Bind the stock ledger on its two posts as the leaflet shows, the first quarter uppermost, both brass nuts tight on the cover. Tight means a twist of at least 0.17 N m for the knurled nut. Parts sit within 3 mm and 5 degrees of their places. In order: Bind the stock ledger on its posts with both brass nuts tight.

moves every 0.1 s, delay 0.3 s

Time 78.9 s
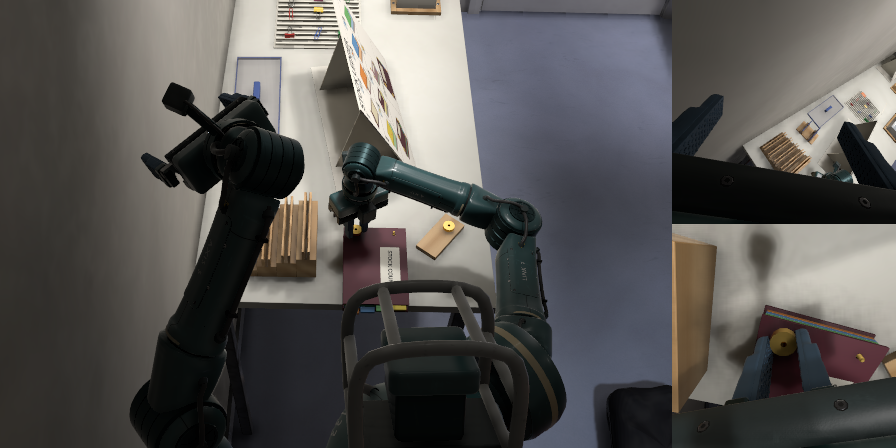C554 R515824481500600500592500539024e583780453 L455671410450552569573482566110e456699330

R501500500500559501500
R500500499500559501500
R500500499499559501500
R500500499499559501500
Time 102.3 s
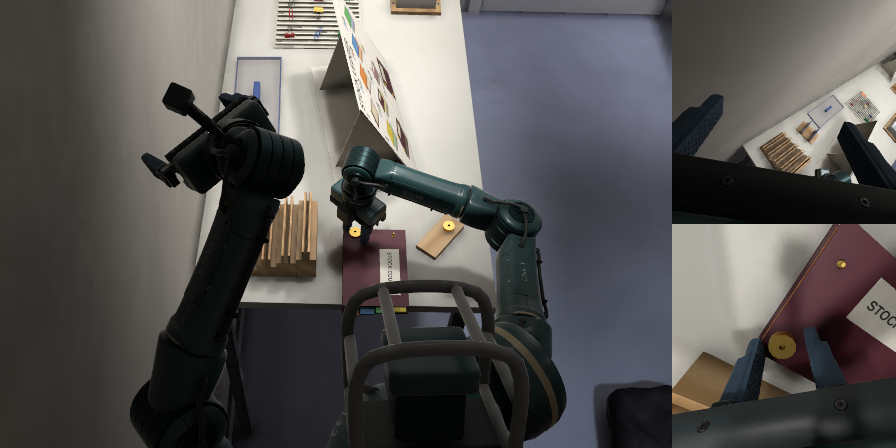C554 R515825480500600500577500437038e583781453 L455671410450552569573482566110e457699330

R500501500500541501500
R500501500500551501500
R500501500499554501500
R500501500499555501500
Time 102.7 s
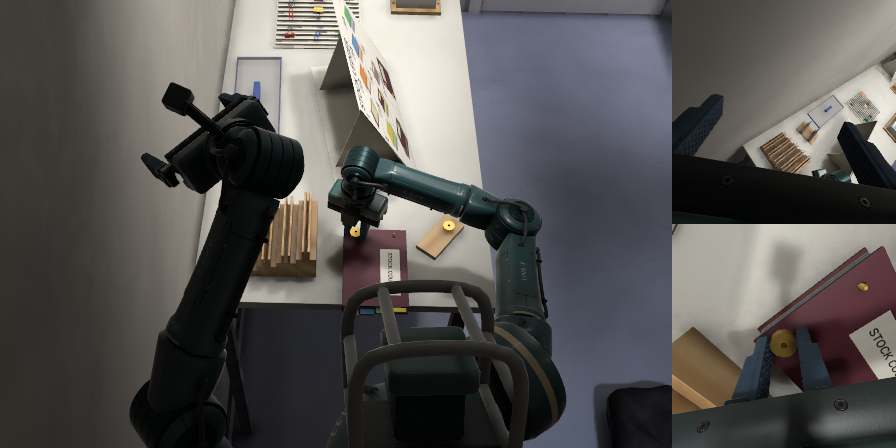C554 R514825480501600501586500450024e583781453 L455671410450552569573482566110e457699330

R501501500500555501500
R501501500500555500500e501499500
R501501500499555500500
R500501499499554500500
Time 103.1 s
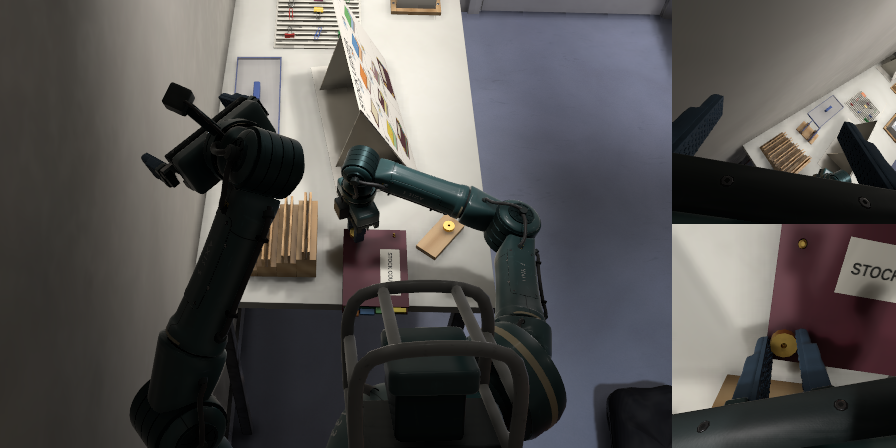C554 R514825480500600500526500403024e582782453 L455671410450552569573482566110e457699330

R500501499499549500500
R500501499499544501500
R500501499499541501500
R500501499499540501500
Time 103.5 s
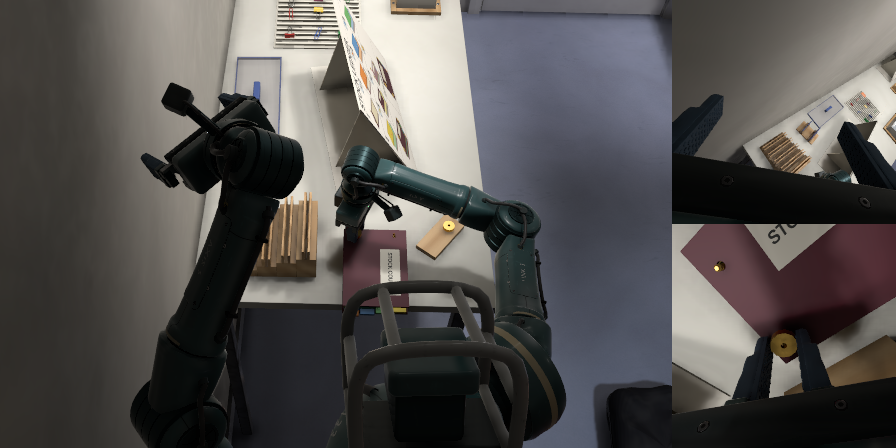C554 R514825480500600501448501415024e582782453 L455671410450552569573482566110e457699330

R500501499499540501500
R500501499499539501500
R500501499499529500500
R500501499499519500500
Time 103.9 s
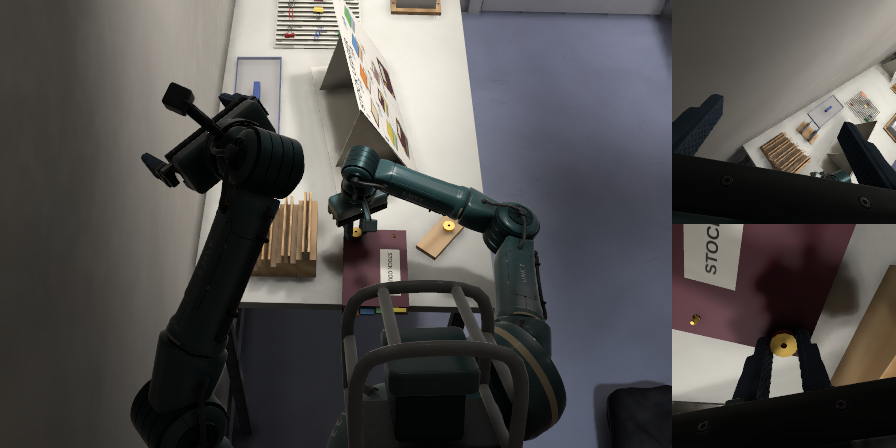C554 R515825480500600501407501462024e582783453 L455671410450552569573482566110e457699330

R500500500500493500500
hold
hold
hold
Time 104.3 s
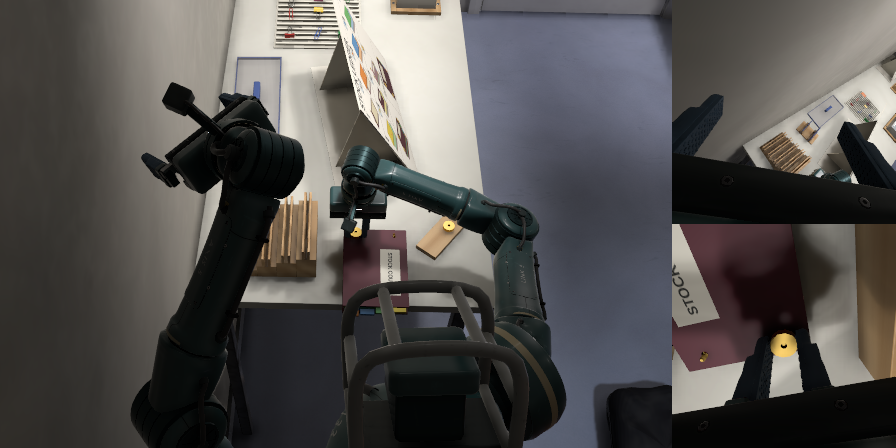C554 R515825480501600501400500505024e582784453 L455671410450552569573482566110e457699330

hold
R500501500500505500500
R500501500500511500500
R500502500500515500500
R500502500500515500500
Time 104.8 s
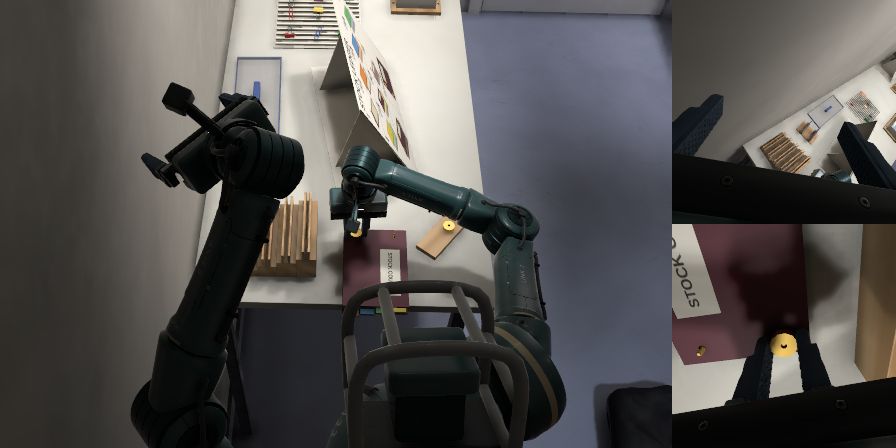C554 R515825480500600501400500493024e582784453 L455671410450552569573482566110e457699330

R500502500500510500500
hold
hold
R500500500500500500500
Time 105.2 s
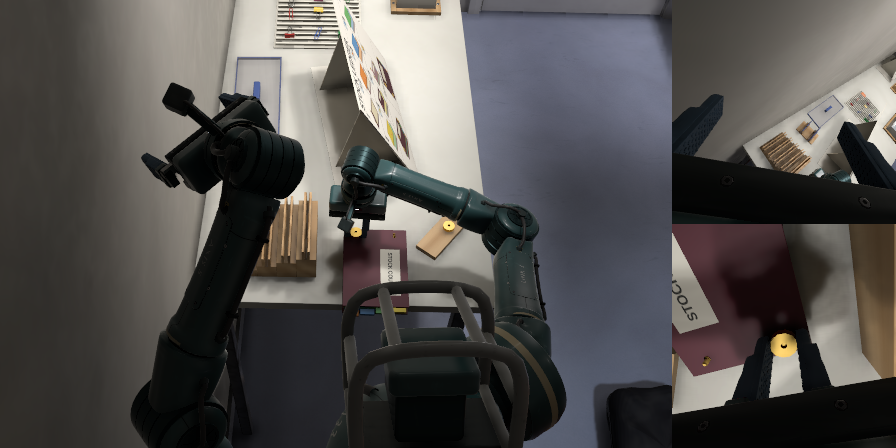C554 R515825480501600501401501511024e582784453 L455671410450552569573482566110e457699330

hold
hold
hold
R500500500500500500518
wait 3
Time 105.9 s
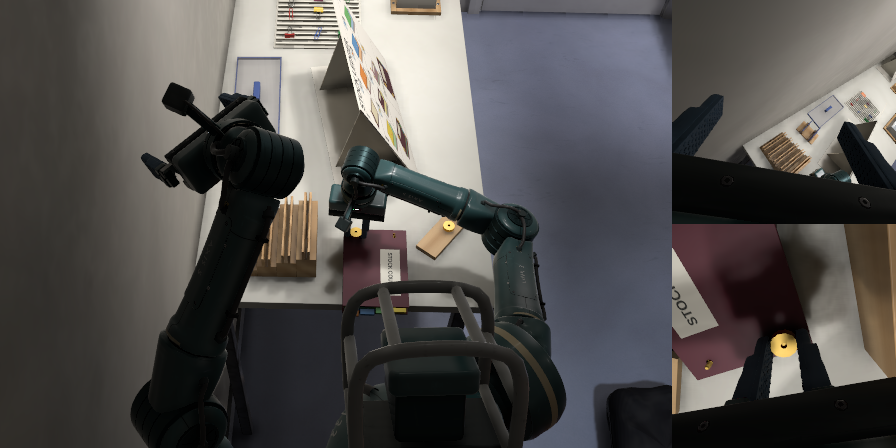C554 R515825480501600501401501514024e582784453 L455671410450552569573482566110e457699330

hold
hold
R500497500
R500491500
R501481501501499501500
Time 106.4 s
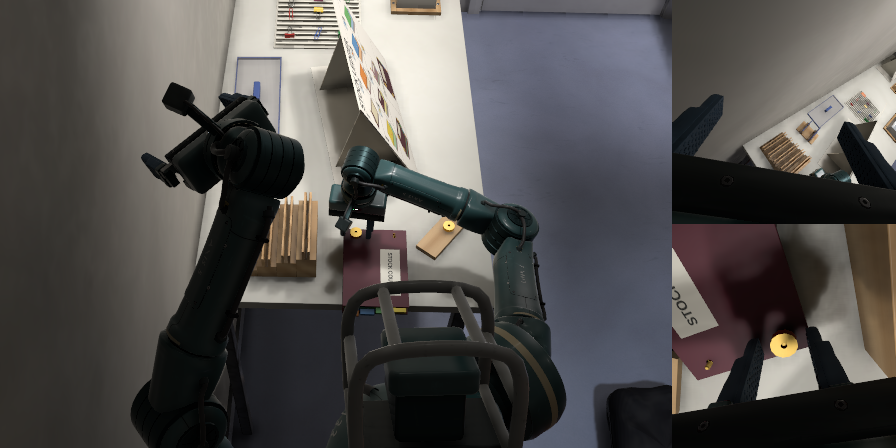C554 R515825480501600501401501514042e582784453 L455671410450552569573482566110e457699330

R503471502504496503500
R510461505510490507500
R517456508515483509500
R525455511519475510500
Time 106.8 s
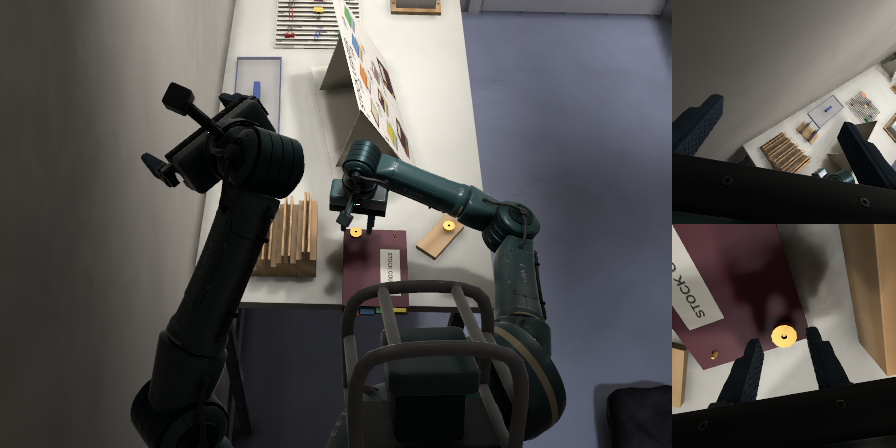C554 R515819481499600502401499513042e582782453 L455671410450552569573482566110e457699330

R532459512520469509500
R540471513516465502500
R545485512512464495500
R548500510506463489500
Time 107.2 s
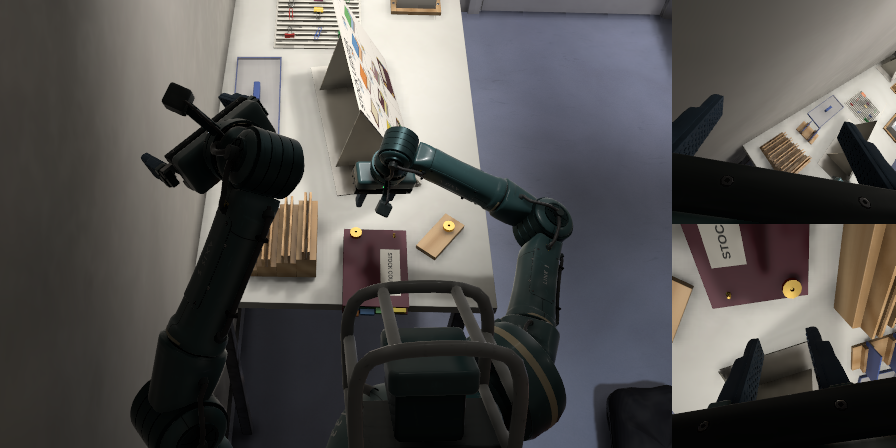C554 R523800484482596522403486481042e595777451 L455671410450552569573482566110e457699330

R551513508500464485500
R550529505494467482500
R547540501489470481500
R538543499489476483500
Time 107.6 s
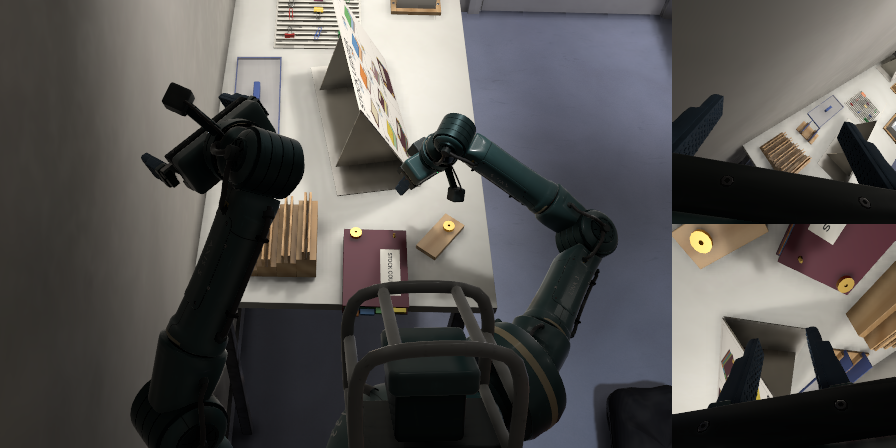C554 R543796489477594523426499432042e613775443 L455671410450552569573482566110e457699330

R528539499491484487500
R516529500495491493500
R505517500498497497500
R501508500
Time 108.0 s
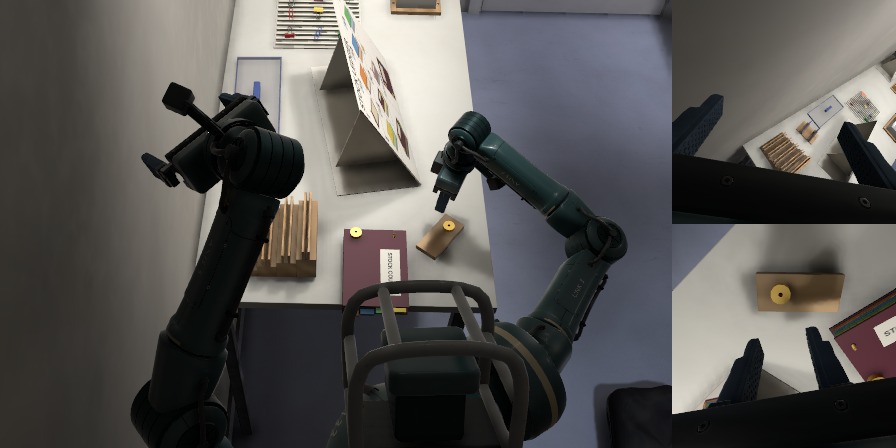C554 R560810490493600505456502410042e617777440 L455671410450552569573482566110e457699330

hold
hold
hold
R500503499
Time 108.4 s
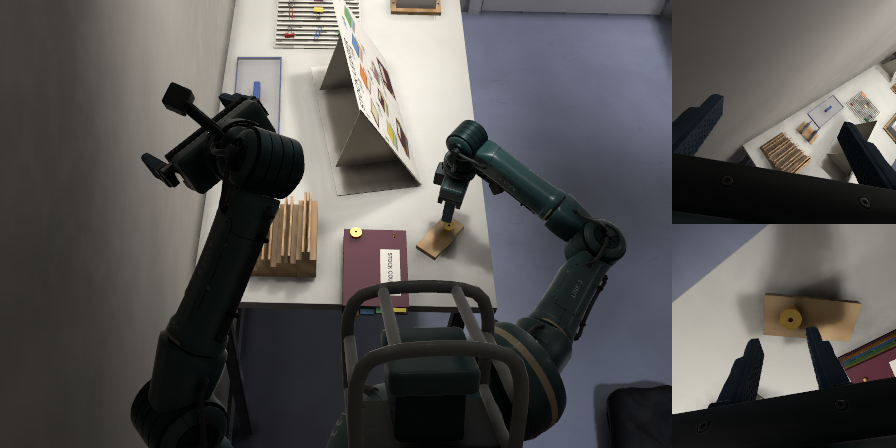C554 R564819490500600500463500407042e617778440 L455671410450552569573482566110e457699330

R500507497
R500514495
R500519494
R500519496
R500516498500500500460
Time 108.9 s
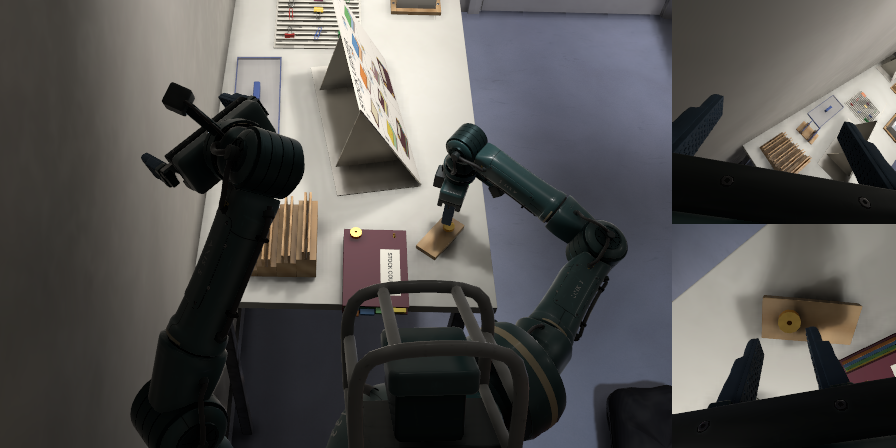C554 R564821489500600500463500407042e617779440 L455671410450552569573482566110e457699330

R500512499500500500460
R500508500500500500460
hold
hold
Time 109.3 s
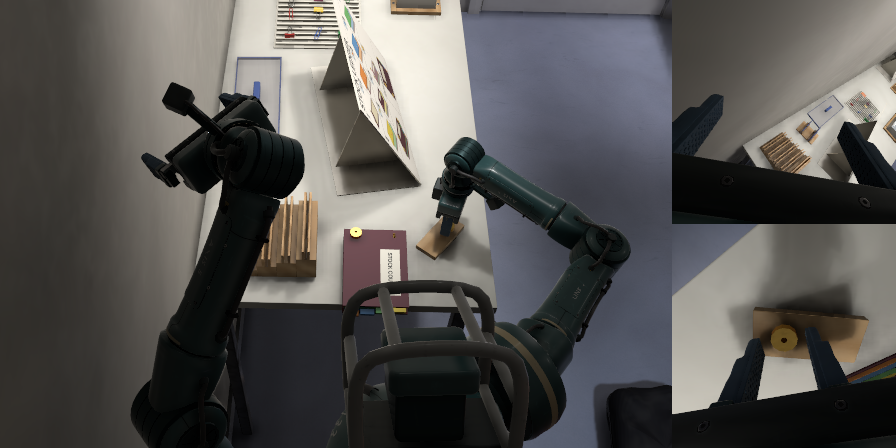C554 R564828488500600500463500407040e619780438 L455671410450552569573482566110e457699330

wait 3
R500497500
R500490500500499501500
R499478500501498501500
R496468501503494501500
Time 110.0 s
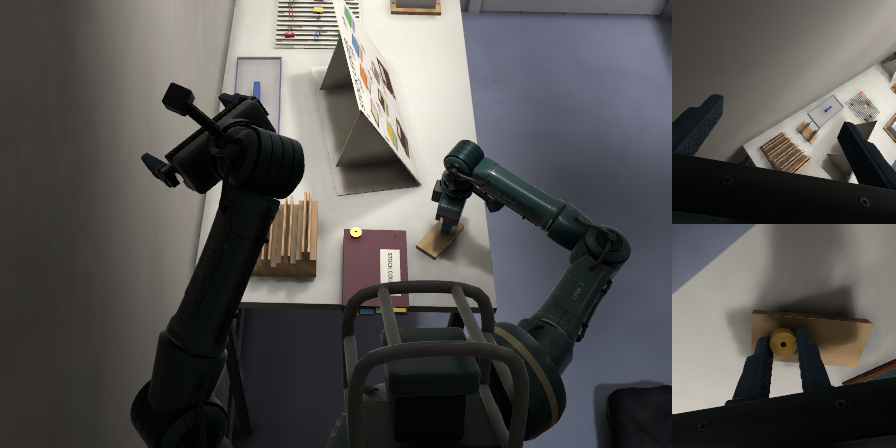C554 R564829488500600500463500407023e619780438 L455671410450552569573482566110e457699330

R490459504509484502500
R484454507514473504500
R479456507516464503500e500490501
R476463506517458501500e498492502
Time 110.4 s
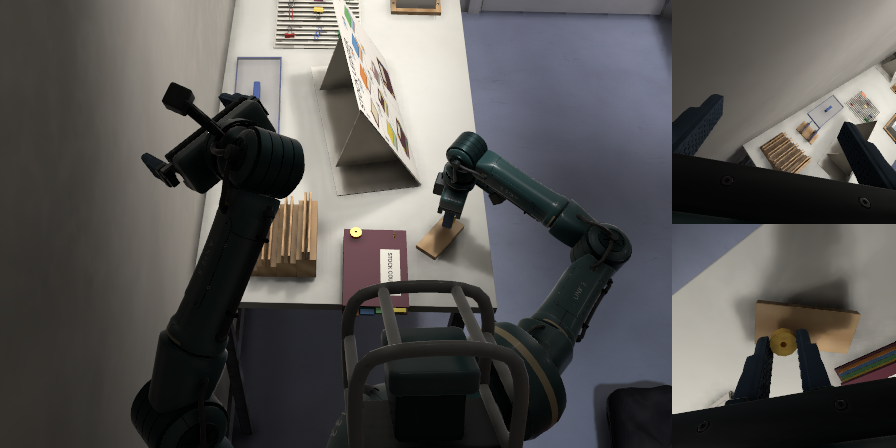C554 R563821488499600502467502406023e619779438 L455671410450552569573482566110e457699330

R475472503516455498500e497495503
R476480500514453495500e495497504
R476488497511452493500
R477494495509451492500
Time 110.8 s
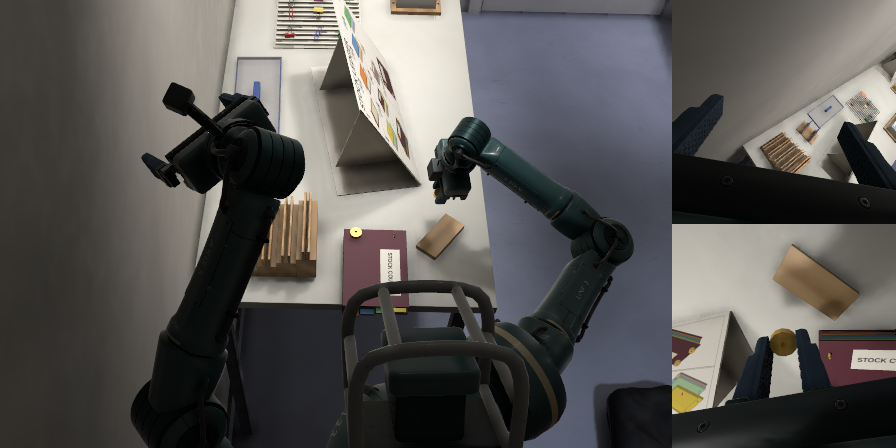C554 R555803490488597521516523404023e619775439 L455671410450552569573482566110e457699330

R479504492505452490500
R482513489501453488500
R485521487498454486500
R487526486496455485500
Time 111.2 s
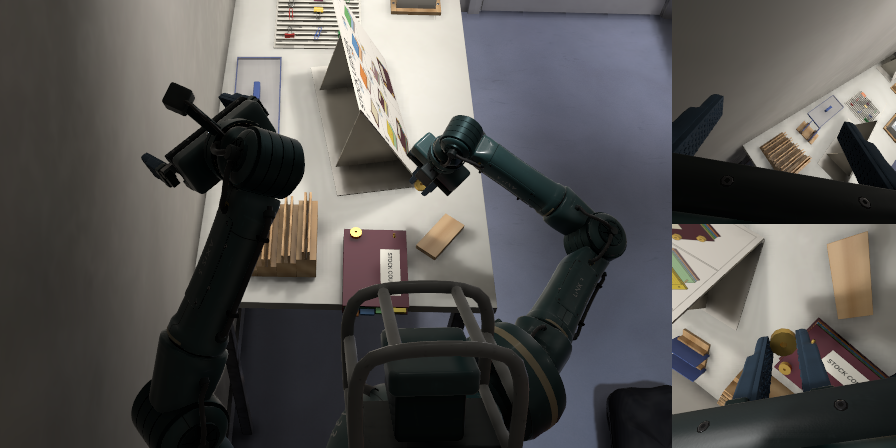C554 R545797489479594526576532443023e615774441 L455671410450552569573482566110e457699330

R489531485494458484500
R491534486494462485500
R494531491496473489500
R497526495498485494500
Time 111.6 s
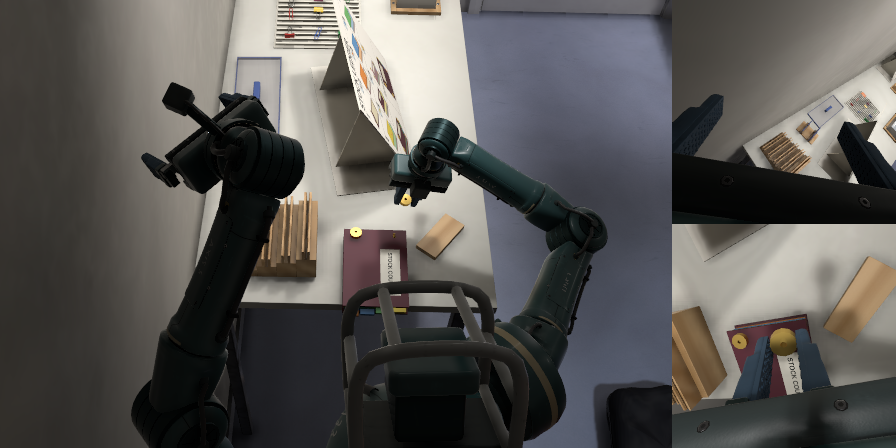C554 R538805484485598510599515506023e608776446 L455671410450552569573482566110e457699330

R499518498
R500510500
R500503500500500500500
hold
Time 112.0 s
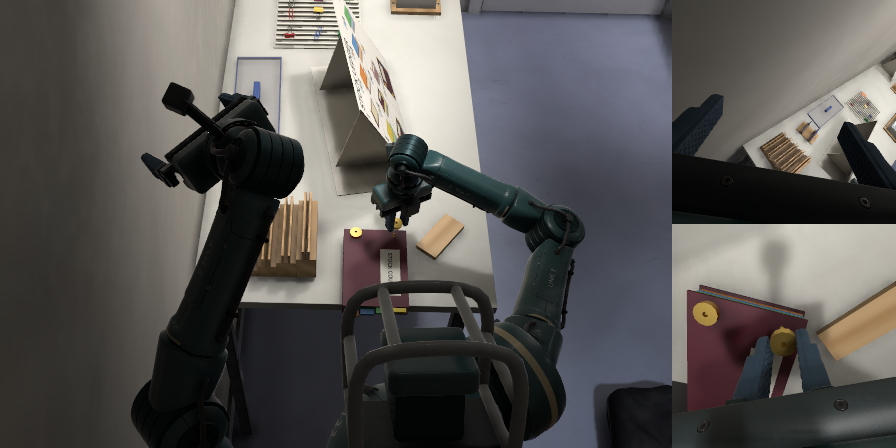C554 R535818480500600500589500545023e601780449 L455671410450552569573482566110e457699330

R500500500
hold
hold
R500501499
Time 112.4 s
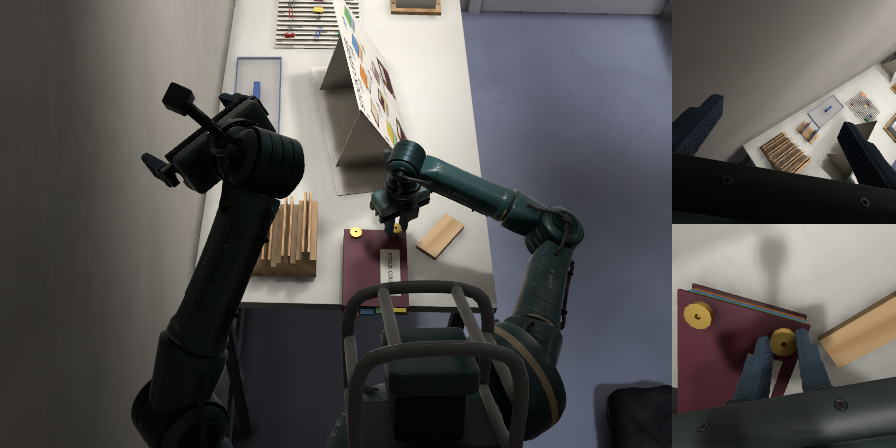C554 R535821480500600500589500546023e601781449 L455671410450552569573482566110e457699330

R499502499
R499503499
R499504499
R500505499
R500505499
R500504500
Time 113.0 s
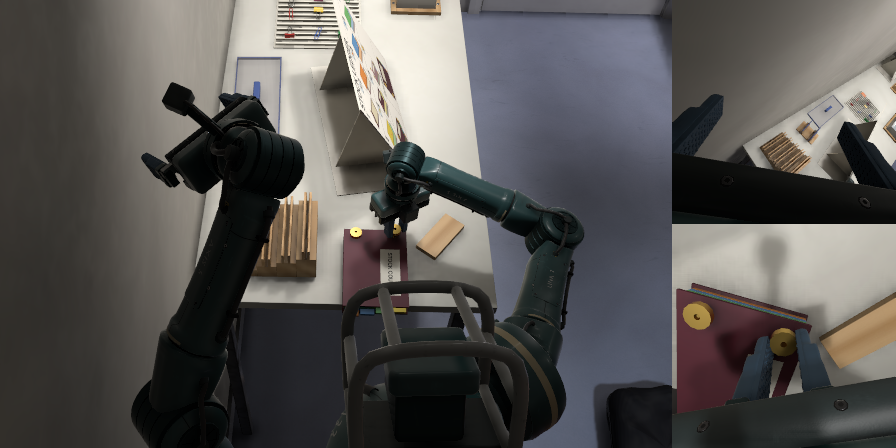C554 R535822479500600500589500546023e601781449 L455671410450552569573482566110e457699330

R500503500
R500502500
hold
R500500500
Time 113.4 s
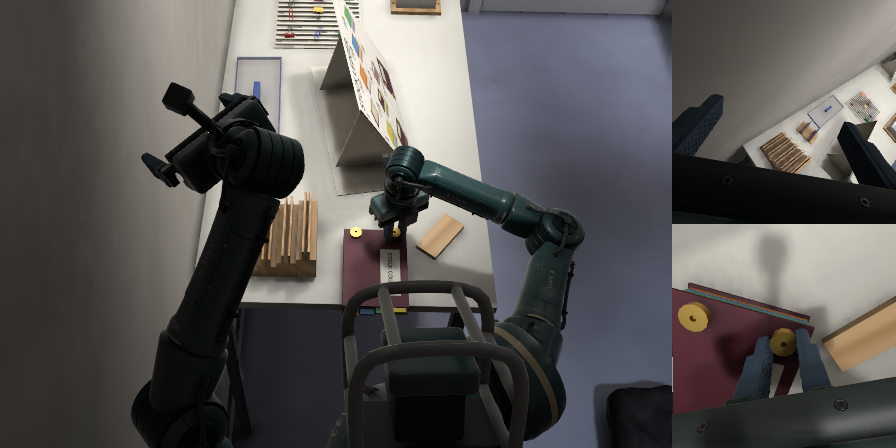C554 R535824479500600500589500546023e601782448 L455671410450552569573482566110e457699330

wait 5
R500500500500516500500
R500500500500534500500
R500500500500547500500
R500500500499554501500
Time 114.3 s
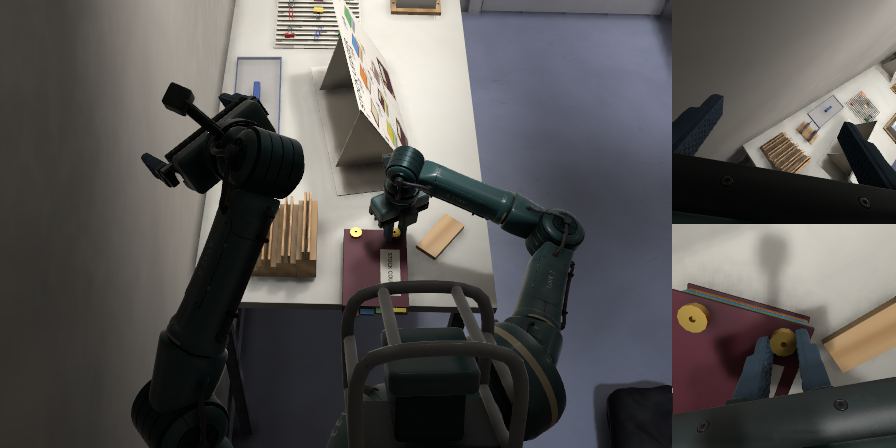C554 R535824479500600500590500544023e601782448 L455671410450552569573482566110e457699330

R501500500499557501500
R501500500499557501500
R500500500500557501500
R500500500500558501500
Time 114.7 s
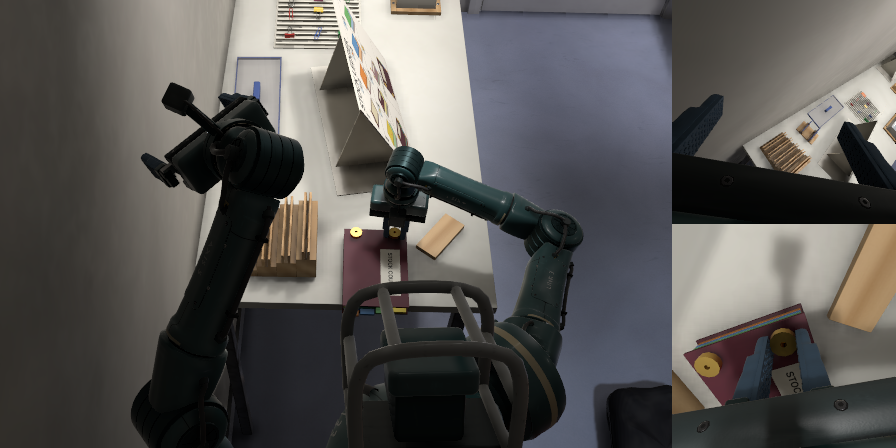C554 R535824479500600500596500474023e601783448 L455671410450552569573482566110e457699330

R500500500499558501500
R500500499499557501500
R500500499499557500500
R500500499499558500500
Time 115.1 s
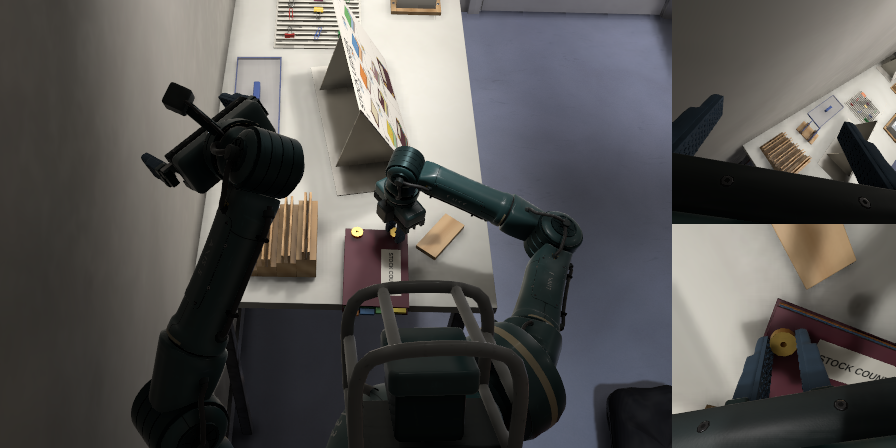C554 R535824479500600500543500410023e601784448 L455671410450552569573482566110e457699330

R499500500499558500500e500499500
R499500500499557500500
R499500499499557501500
R499500499499558501500
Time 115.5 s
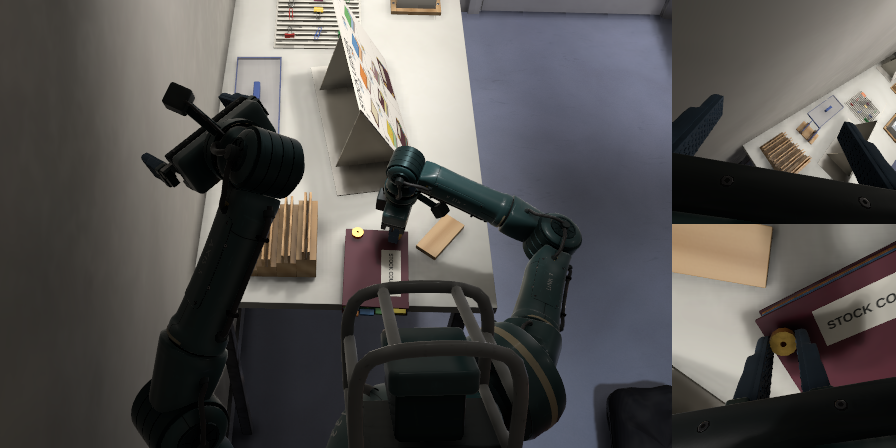C554 R535824479500600500460500408022e601785448 L455671410450552569573482566110e457699330

R499500499499558501500
R499500499499558501500
R499500500499558501500
R499500500499557501500
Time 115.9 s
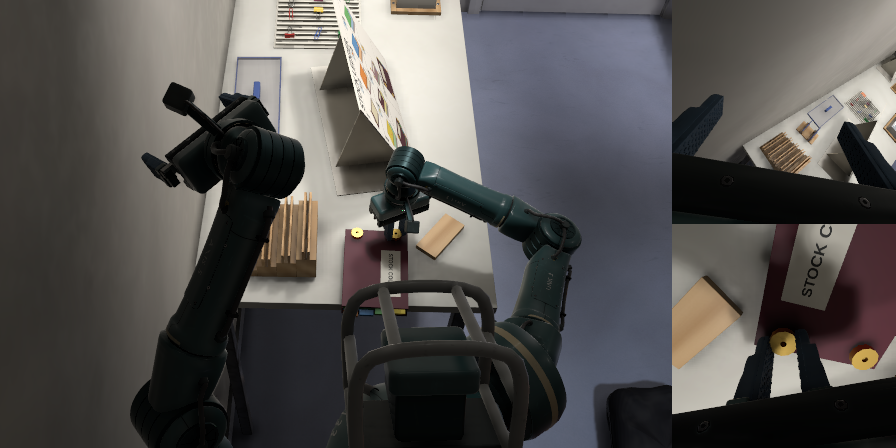C554 R535824479500600501405501470022e600785448 L455671410450552569573482566110e457699330

R499500500499557502500
R499501500499558502500
R499500500500558501500
R499500500500556501500e500500500
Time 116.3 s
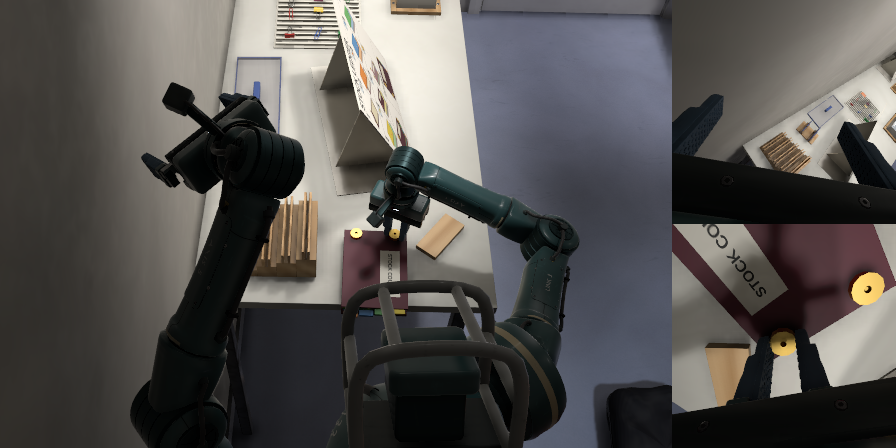C554 R535824479501600500415501552022e600786448 L455671410450552569573482566110e457699330

R500501501500550501500
R500500501499542501500
R500500501499525500500
R500500501500509500500
